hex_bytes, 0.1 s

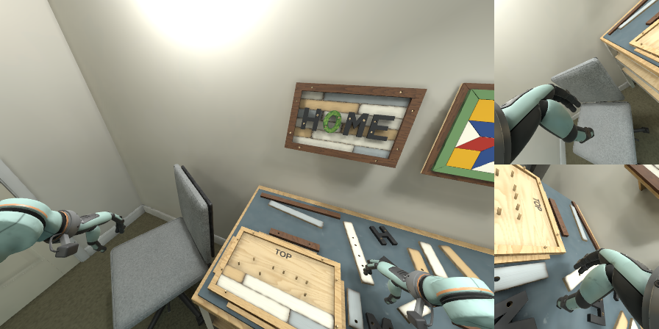R 371 549 219, 0 100 2, -18 -2 98, 57, tips 12 4 105, 17 75 106, 3 74 106. L -368 416 277, 0 100 0, -17 0 -99, 42, tips 13 -12 105, 18 -67 105, 4 -67 105. Base. Head 0 27. Camera 623, 0 54 84, 100 0 0

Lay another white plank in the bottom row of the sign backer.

7667BA8017FC8087C04868008008008008008008008008008008008008008008007A2800800800800800800800800800800800800800800
